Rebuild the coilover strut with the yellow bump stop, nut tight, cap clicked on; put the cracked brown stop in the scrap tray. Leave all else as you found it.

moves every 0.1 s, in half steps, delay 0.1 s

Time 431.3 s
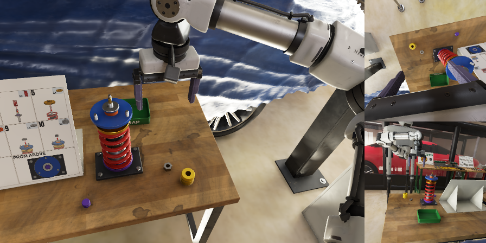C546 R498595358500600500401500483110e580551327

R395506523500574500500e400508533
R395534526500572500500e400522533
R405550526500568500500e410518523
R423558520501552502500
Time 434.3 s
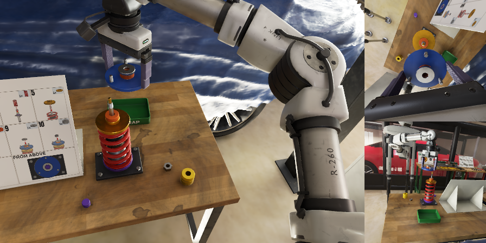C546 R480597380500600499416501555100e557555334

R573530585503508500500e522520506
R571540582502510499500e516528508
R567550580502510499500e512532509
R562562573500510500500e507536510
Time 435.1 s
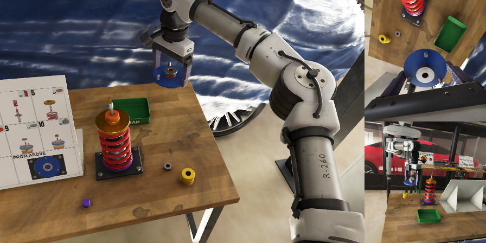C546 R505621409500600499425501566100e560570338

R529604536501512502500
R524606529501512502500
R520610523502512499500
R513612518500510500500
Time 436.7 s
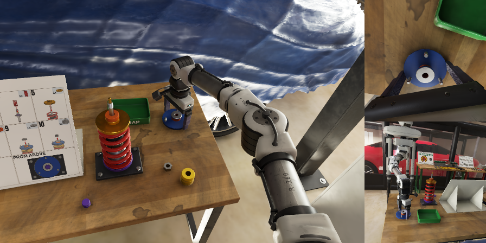C546 R512674418500600500436501577100e555597340

R500500500501500502507
hold
hold
hold
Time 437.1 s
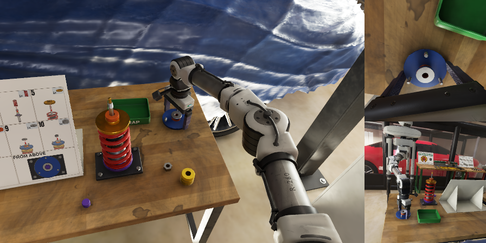C546 R512674418500600500436500577107e555597340

hold
R500498500
R500480500
R499458498
R490438490500498500500
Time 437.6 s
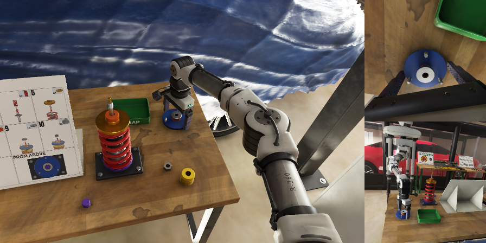C546 R512671418500600500436500577107e557595340

R478428474499496498489
R465420459499492498500e532446499
R458414447500488500480e529438498
R450412440500486500500
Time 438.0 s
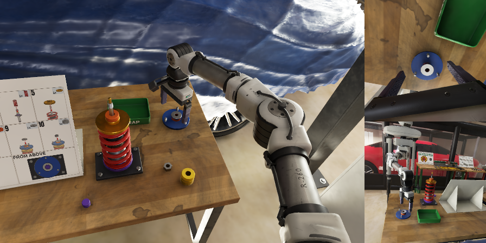C546 R507657412500600500433500574107e562585340

R449416438498486501469
R446416438498486501500
R447418435497486500489
R443420433499486498500e492450493
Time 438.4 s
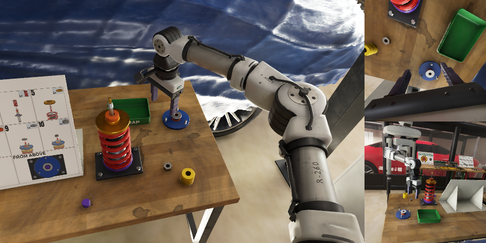C546 R497640400500600501426499568069e565576338

R441424431500486500492e488450494
R441426431498486501500e485454494
R440428430498488501500
R438434427497488500500
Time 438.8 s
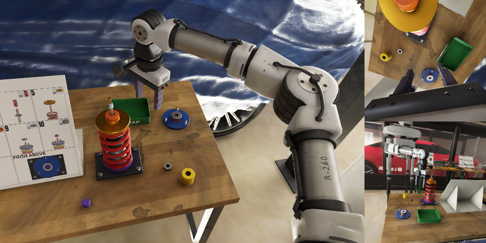C546 R485624386500600500420499560061e562567337

R437440425499488498500
R438450427500486500500e468468494
R441464431500486500500e466474495
R455492446e476490498
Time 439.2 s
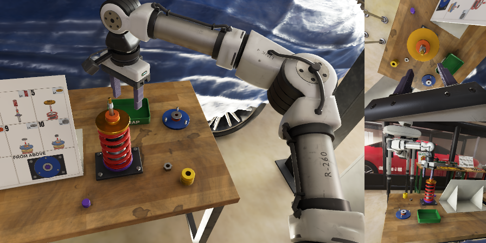C546 R473613371500600501415500553061e556561336

R468520464498496501500e487506502
R485542484
R495548494500500500489
R500544500500500500500
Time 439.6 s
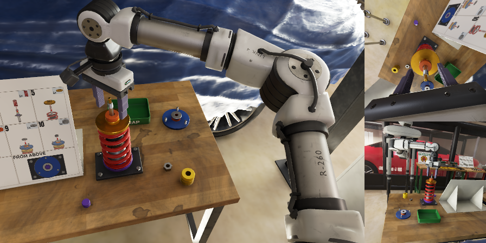C546 R467617365500600500414500551061e554563337

R500532500
R501516502
R500506500
hold
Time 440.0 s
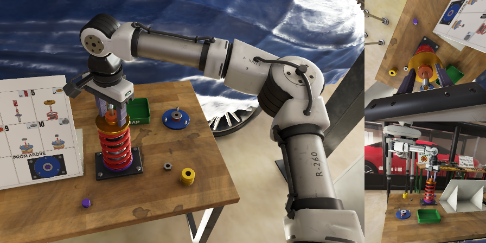C546 R468623365500600500414500550050e555565337

R500500500500500500470
hold
hold
hold
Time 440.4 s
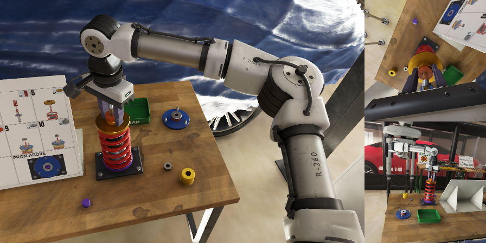C546 R467623365500600500414500550034e555566337

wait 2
R500484500
R500468500
R500448500e497472492
R502438499e493464490
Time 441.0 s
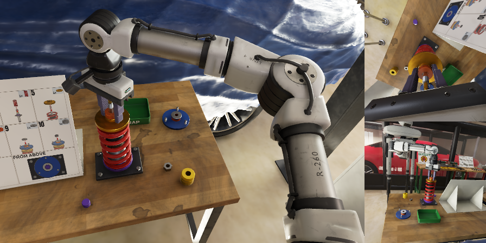C546 R467618365500600500414500550034e554563337

R500430500
R501430502
R500430500
R503430500
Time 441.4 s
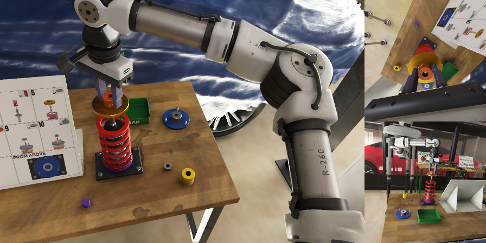C546 R467604365500600500414500550034e553557335

R509434506500502500500
R522444516500508500500e504472489
R544466532500518500500e523478490
R566490548500528500500e538488494
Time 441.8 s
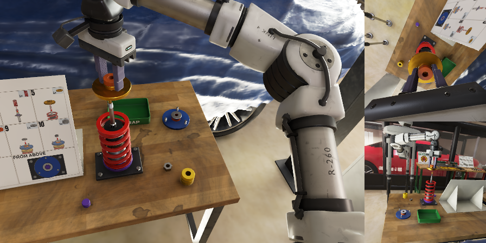C546 R472593368500600500417500555034e554552333

R580518557500536500500
R581542559500540500500
R574566552499540498500
R563584545499536498500e544534505
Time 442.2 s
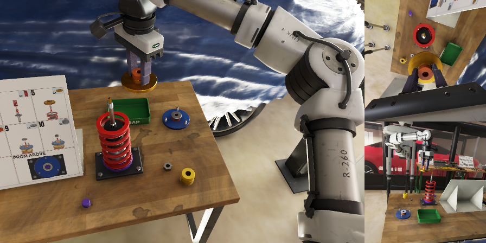C546 R487600379500600500434500575034e565555333

R551598535500530500500e539536506
R542604529500524500500e535542506
R532608523500516500500e527552510
R523612518500512500500e520556510
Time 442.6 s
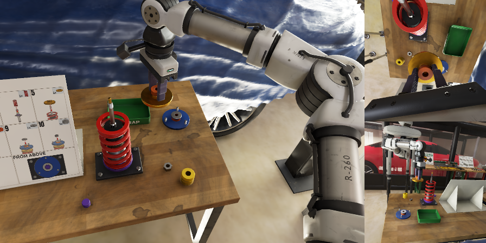C546 R496621386500600500448501585034e571564335

R520616513500510500500e516554508
R516614511500510500500e510552507
R510614507500508500500e508556507
R506614505501508502500e503558508
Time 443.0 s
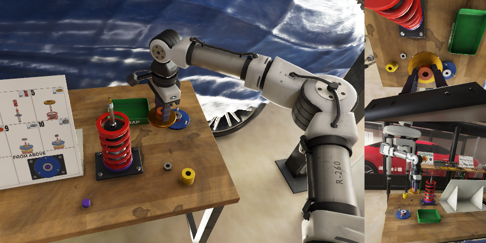C546 R499644388500600499454501589034e573575337

R504610502501506502500e498554507
R504600502500506500500e494548505
R501576502502506499500
R500552500
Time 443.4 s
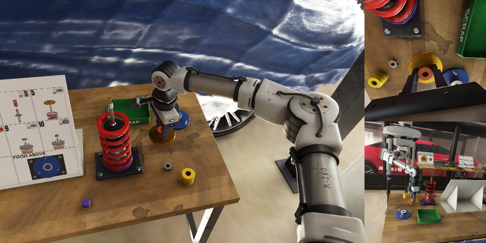C546 R500665389500600500458500591034e573585338

R500534500
R502524499
R500512500
R500504500
